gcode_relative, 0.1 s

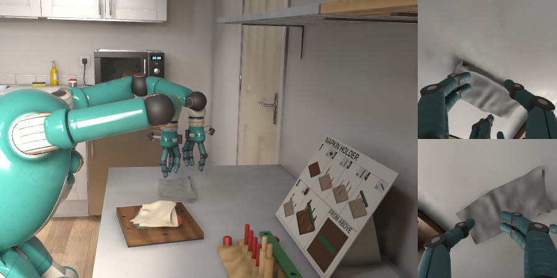R 473 43 84, 1 0 -100, 49 87 1, 44, tips 0 -31 146, 12 30 147, -12 30 146. L 576 110 86, 0 1 -100, 40 -92 -1, 58, tips 0 38 146, 12 -37 146, -12 -37 147. Base. Camera 305 -1546 559, 19 96 -22, 98 -18 3

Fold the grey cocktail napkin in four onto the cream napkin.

T1 G91 G1 X-2.0 Y3.5 Z-2.2 A-0.3 B-0.4 C3.0 S44.0
T2 G91 G1 X-1.2 Y-4.2 Z-1.9 A0.0 B0.0 C-3.2 S58.3
